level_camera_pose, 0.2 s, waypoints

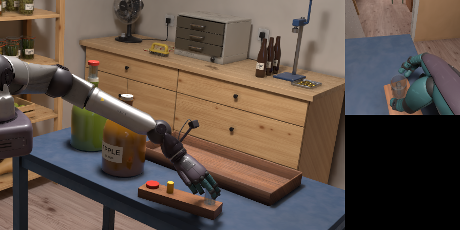R 174 706 1518, 52 82 26, 45 0 -89, 55, tips 15 12 125, 24 81 125, 6 82 125, -10 40 66, -22 39 60. Camera 1589, 2 30 95, 100 -8 0
R543676629552582526545500411055t500500500i500500500m500500500r500500500l500500500

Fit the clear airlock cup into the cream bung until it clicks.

R544677630551582527546500411048t500504500i500495500m500495500r500500499l500500499
